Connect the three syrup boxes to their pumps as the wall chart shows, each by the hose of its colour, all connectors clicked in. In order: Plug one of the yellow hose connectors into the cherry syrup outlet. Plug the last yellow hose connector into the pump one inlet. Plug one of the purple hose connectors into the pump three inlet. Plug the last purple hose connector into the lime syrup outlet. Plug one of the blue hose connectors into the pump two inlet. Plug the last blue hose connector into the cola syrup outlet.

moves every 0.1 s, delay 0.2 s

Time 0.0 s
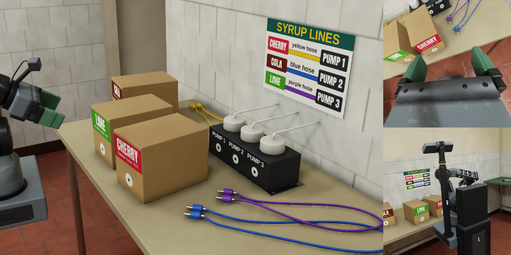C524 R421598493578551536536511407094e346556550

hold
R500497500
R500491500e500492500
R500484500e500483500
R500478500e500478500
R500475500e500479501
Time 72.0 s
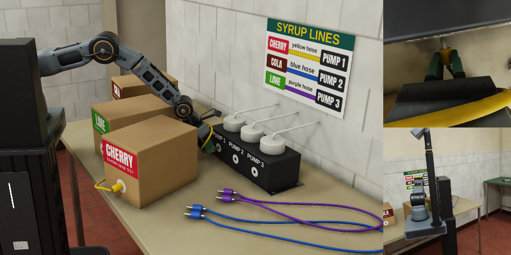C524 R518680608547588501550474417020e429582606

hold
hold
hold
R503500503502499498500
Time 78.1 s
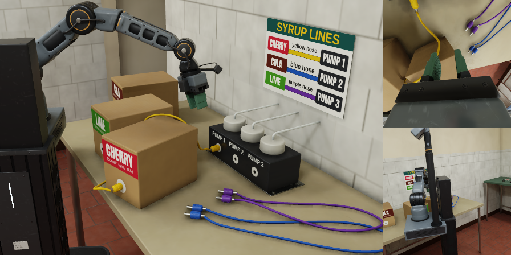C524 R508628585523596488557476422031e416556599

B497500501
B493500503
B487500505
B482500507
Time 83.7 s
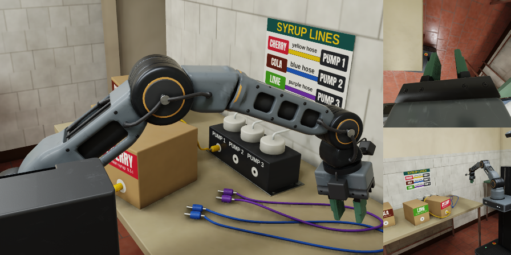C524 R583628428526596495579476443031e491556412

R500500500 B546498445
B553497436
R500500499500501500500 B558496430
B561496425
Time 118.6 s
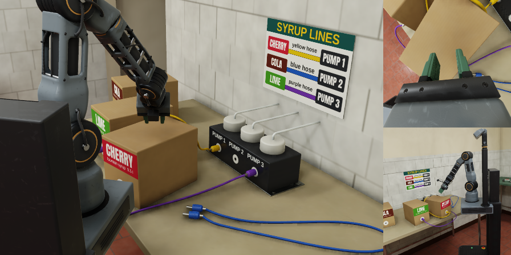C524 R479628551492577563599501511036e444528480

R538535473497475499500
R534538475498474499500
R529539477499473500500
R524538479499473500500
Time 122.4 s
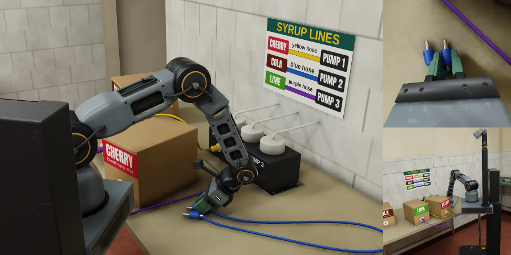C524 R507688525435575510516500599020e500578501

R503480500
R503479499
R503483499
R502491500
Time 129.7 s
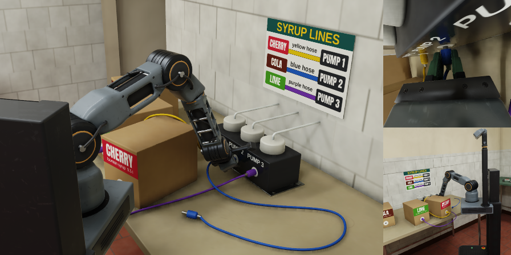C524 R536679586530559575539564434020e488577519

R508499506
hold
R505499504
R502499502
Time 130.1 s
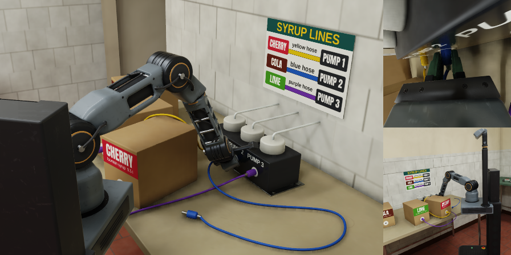C524 R537679587529559575539564434020e488579519

R500499501
R499499500
hold
R499499500500500500500
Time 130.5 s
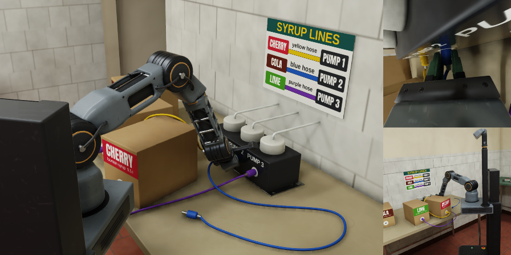C524 R537679587530559575539564434020e488578519

hold
R498499500
hold
R498499500500499500516
hold
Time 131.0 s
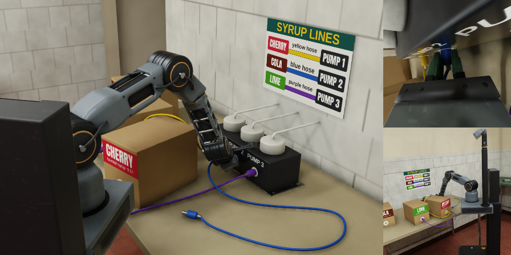C524 R537679587531559575539564434020e488578519

hold
hold
hold
hold
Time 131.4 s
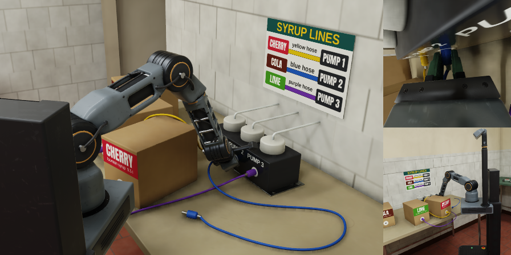C524 R537679587530559575539564434022e488578519

R501499498
R501494493
R501488488
R500481481500499499500
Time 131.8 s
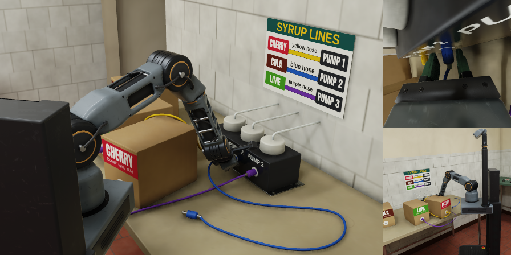C524 R537677586530559575539564434036e488576518

R499477474500496498500
R498476467498489495500
R498477461497483492500
R499478454497479490500
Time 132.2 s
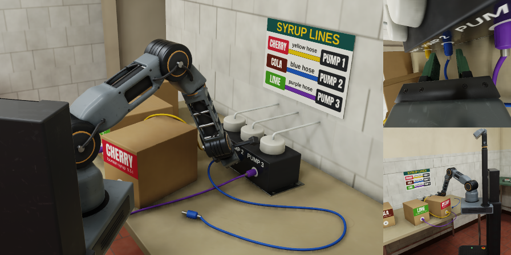C524 R536668576526558577546562437036e488566511

R500480449497478490500
R501482444497478490500
R501484441497478490500
R502486438497478491500
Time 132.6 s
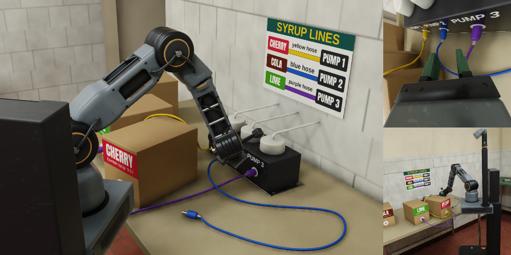C524 R535659554511559580572551452036e490557496

R502487437497479491500
R502487436498479492500
R502487436499479492500
R503487435499479492500
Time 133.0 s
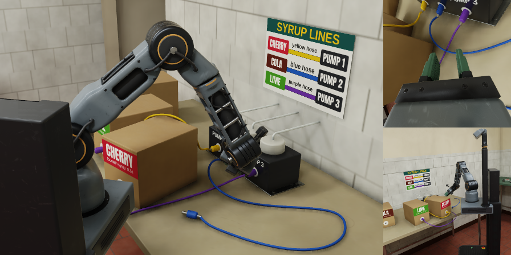C524 R535654531497562579588539473036e490553484

R504487435499480492500
R503488435499480492500
R502488435499479492500
R502487435500479492500
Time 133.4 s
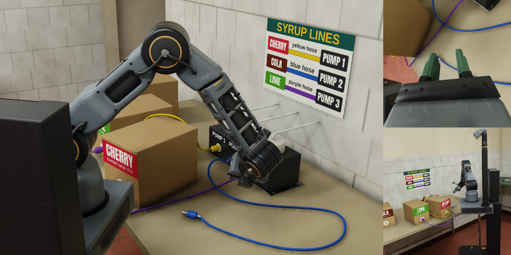C524 R536648504481564575596528500036e490551469

R502487435500479493500
R502487435500479494500
R502486435500479494500
R502485435501480494500
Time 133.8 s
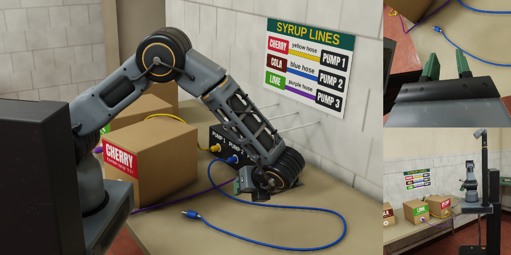C524 R536641473465567566593516532036e490553455

R502485435501481494500
R501485436502481494500
R500485437502482495500
R500486441502484495500
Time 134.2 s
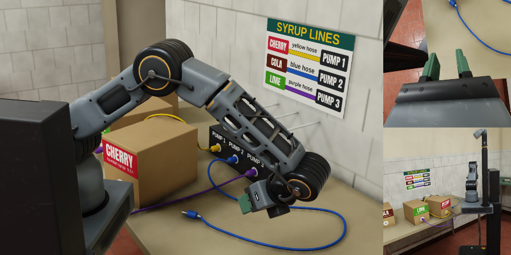C524 R536635445455569556582507557036e491558445

R500487448501486496500
R499489457501489496500
R499491465501491497500
R499494473500493498500
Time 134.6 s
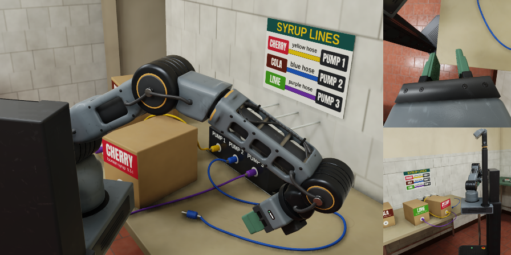C524 R535629423449571548569501572036e491564437

R500496481500496498500
R500497491500498499500
R499499497
R500500500
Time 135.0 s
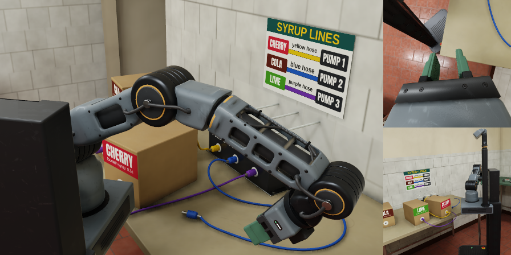C524 R535627415448572545564498577036e491566434

hold
B500500501
B495500505
B485500513
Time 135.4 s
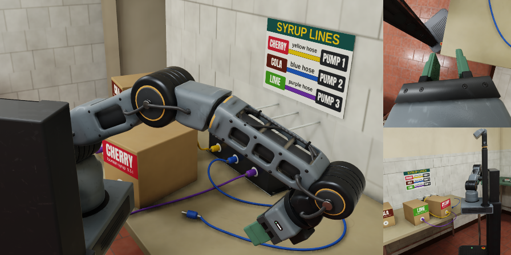C524 R535627414447572545564499577036e491567434

B474500518
B463500519
B454500524
B447500534
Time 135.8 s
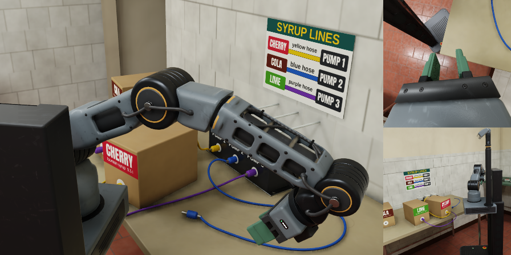C524 R536627414445572541559499581036e491567432

R500500500 B441499540
B436499546
B433499549
B432499551
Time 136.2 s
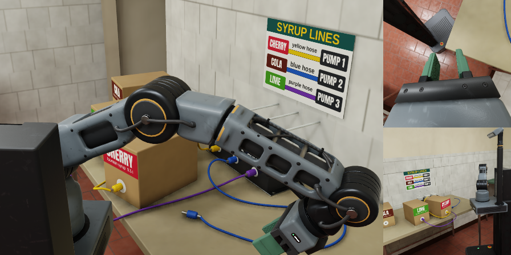C524 R537627404440572534548499588036e491567417

B433499553
B437499551
B442499549
B448499544
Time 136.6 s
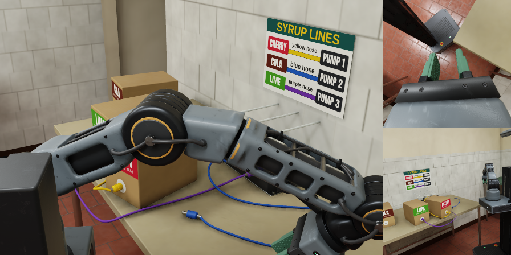C524 R541627390435572523533499595036e493566394

B456500538
B466500529
B476500522
B487501513
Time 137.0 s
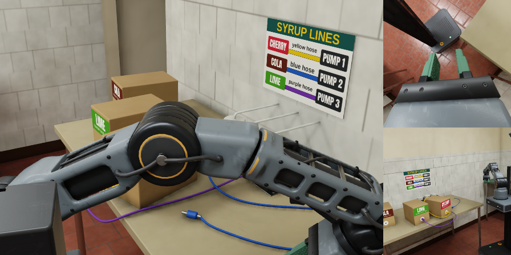C524 R544627384433572516522499598036e497566382

R500500500 B498501504
B507501500
B515501499
B523501499
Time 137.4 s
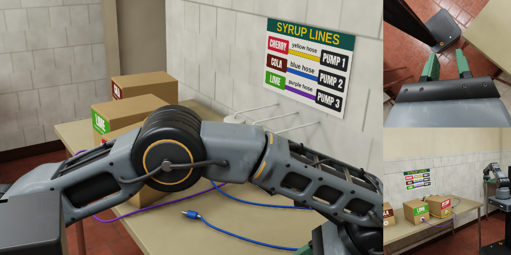C524 R545627383433572515520499598036e497567380

B530501497
B537501495
B544500494
B550500493
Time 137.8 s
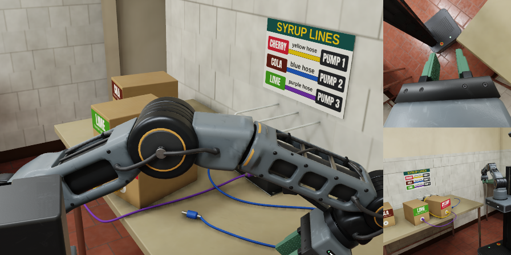C524 R541627395433572515520499598036e494567393

B555500494
B560500495
B564500494
B567500493
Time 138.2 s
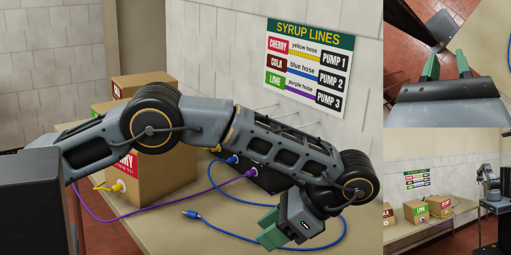C524 R536627413433572516521499598036e489567408

B570500493
B572500493
B573499493
B573499492
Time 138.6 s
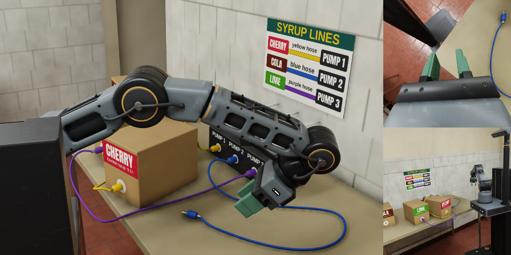C524 R528627444433572517523499597036e480567442

B572499493
B571499495
B568499495
B565500496
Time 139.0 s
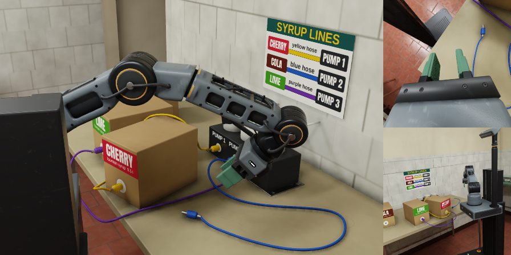C524 R520627471433572518525499597036e473567471

B561500496
B556500495
B551499495
B545500497
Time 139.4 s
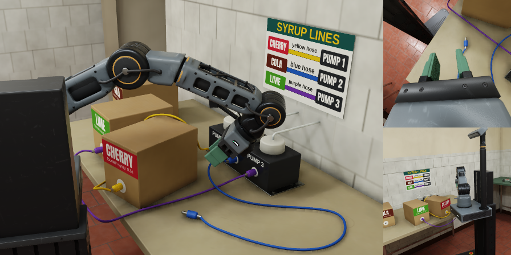C524 R514627496434572519526499597036e467567496

B539500498
B532500499
B524500498
B516500499
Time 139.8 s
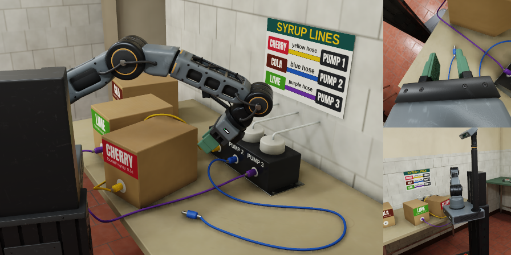C524 R511627510434572519527499596036e464567509

B509500500
hold
hold
hold
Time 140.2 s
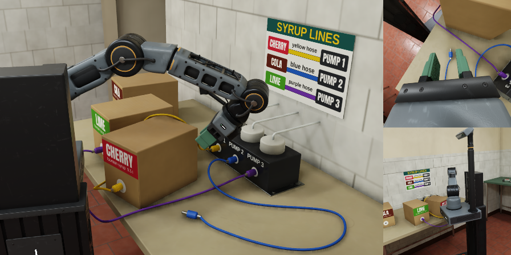C524 R510627516434572520527499596036e463567516

hold
R500509500500500501500 B500500500
R499520500500500502500
R499531500500499503500
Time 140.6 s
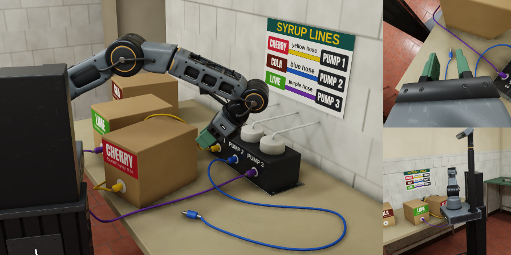C524 R510627515434572520527499596036e463567516

R498539500501499503500
R497548499501499503500
R496554499500500504500
R495554500500500504500
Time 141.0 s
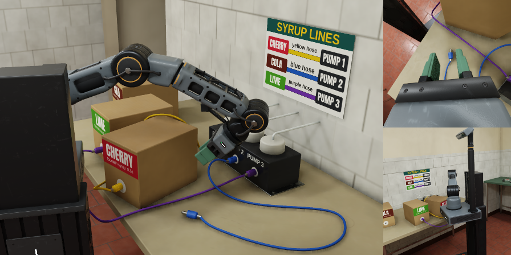C524 R509641515431569520526499596036e466573516

R493551500501500504500
R493543500501500503500
R494536501500500502500
R496528501500499501500
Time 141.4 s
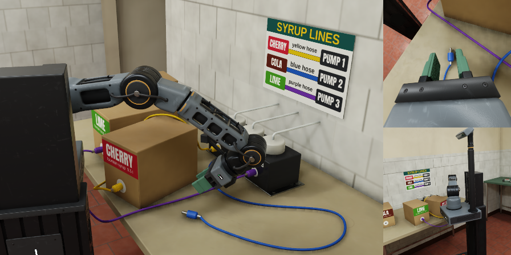C524 R507666515426564521526500596036e471591515

R497520501500499501500
R498510500
R499503500
hold
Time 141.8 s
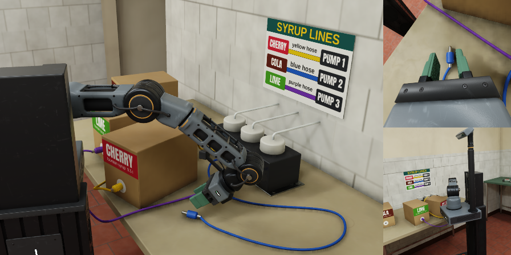C524 R505675516425563520525500597036e472598515

R500500500
hold
hold
hold
R500500499
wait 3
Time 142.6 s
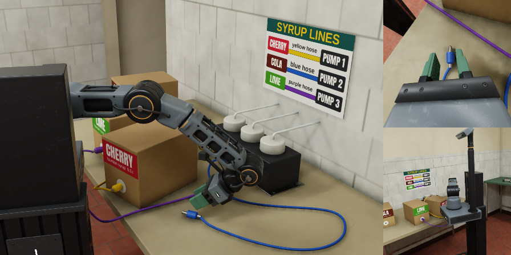C524 R505675515425563520525500597036e472598515

R499507501500503499500
R498515502499506498500
R497519502499507497500
R498518503499506497500
R498516502500504498500
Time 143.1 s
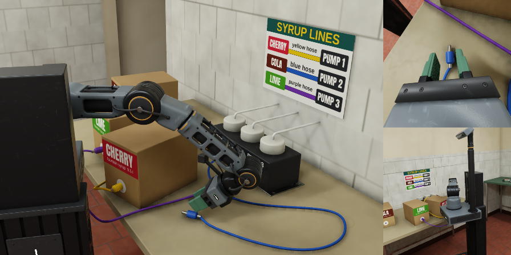C524 R505678516426564523529500596036e472598514

R498515501500502499500
R498512501
R498509501
hold
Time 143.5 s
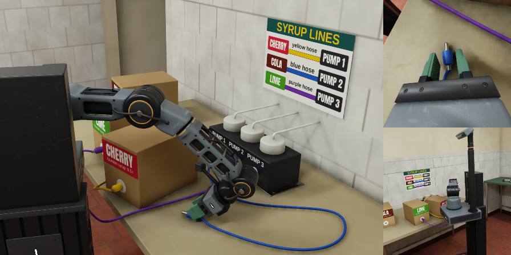C524 R504685517430566527535500594036e472601513

hold
R500500500500500500464
hold
hold
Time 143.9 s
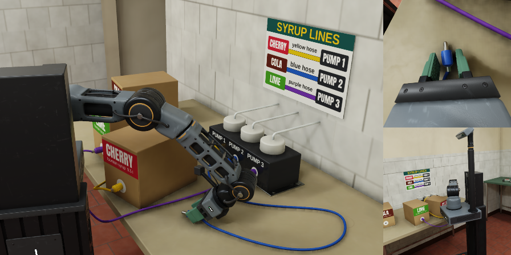C524 R503688517430566527535500593036e472602513

hold
hold
hold
hold
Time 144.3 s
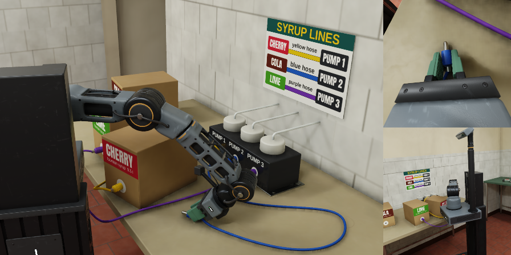C524 R503688517430566527535500594020e472602513

R500496500
R501490499
R503484499
R503480499
R503479499
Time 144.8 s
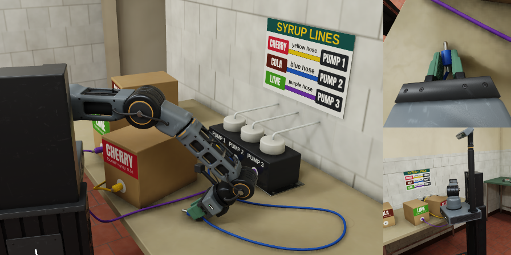C524 R504684516430566527535500593020e472600513

R503481499
R502488499
hold
hold
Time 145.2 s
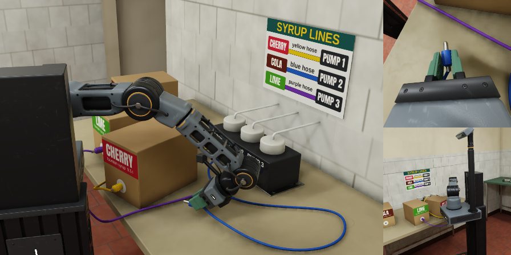C524 R505677516430566527536500593020e472595513

hold
R502494504500503500500
R504486509499506500500
R507476514499510499500
R511469519499514499500
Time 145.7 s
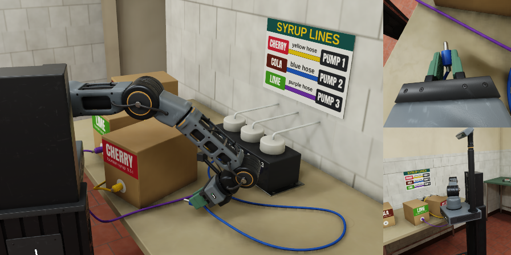C524 R505676517430566528537500593020e472594513

R516460527499519498500
R520454534499523497500
R523450540500525497500
R523450544501526497500
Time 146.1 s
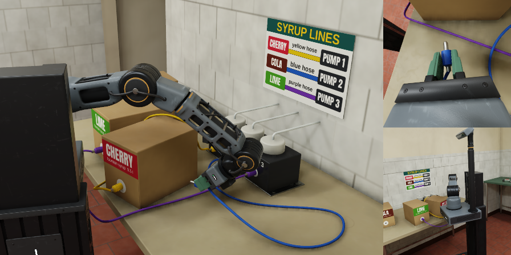C524 R511660527441569542559501581020e469580516

R522452549502525498500
R518455553503524500500
R512459558504522502500
R506464561504520503500
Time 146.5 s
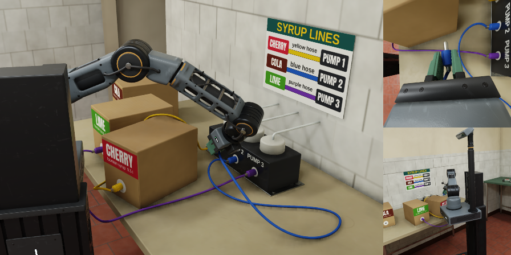C524 R521640546462570561584498554020e463567521

R499471564504518505500
R495477567504516507500
R490483568504515507500
R487488569503514507500
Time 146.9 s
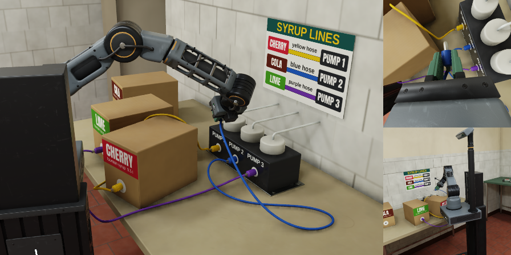C524 R524626569476565572595500531020e458559528

R484493568502513508500
R482497567502513508500
R480501567501513507500
R477504566500513506500
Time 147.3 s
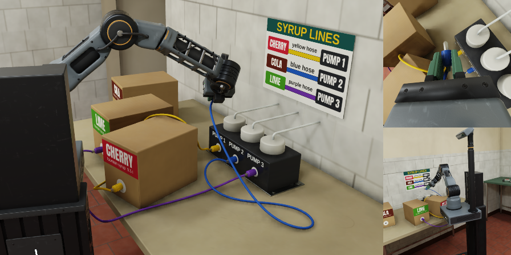C524 R519621601486559579599511509020e452554543

R475506565500513505500
R472508563499513505500
R468509561498513504500
R463509559498513504500
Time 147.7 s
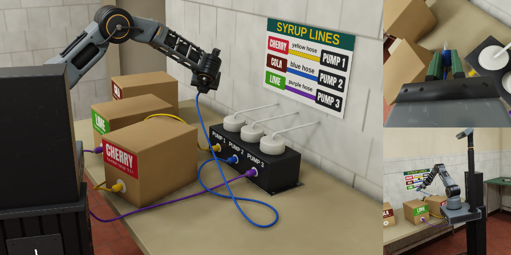C524 R510622630496558581597520490020e445553555

R459507555498513503500
R454505551498512502500
R449503545498512501500
R445501540498512501500
